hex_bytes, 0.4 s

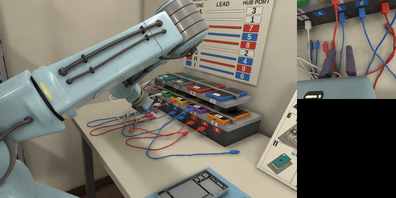R 33 328 774, 60 67 44, 58 1 -81, 25. Base. Camera 1213, 1 34 94, 100 -3 0

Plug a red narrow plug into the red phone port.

7676327B381A7FC7DBA75800800800
